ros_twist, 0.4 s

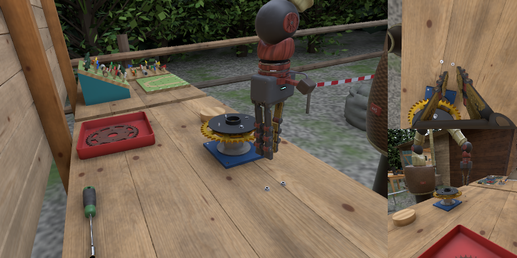R 610 325 127, 1 -1 -100, 74 67 0, 23. Base. Camera 714 882 435, 12 -90 -41, -99 -10 -8

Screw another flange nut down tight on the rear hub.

twist: {linear: {x: 0.000, y: 0.003, z: -0.124}, angular: {x: 0.00, y: 0.00, z: 0.00}}
gripper: {position: 0.023}
cmd_vel: {linear: {x: 0.000, y: 0.000}, angular: {z: 0.000}}
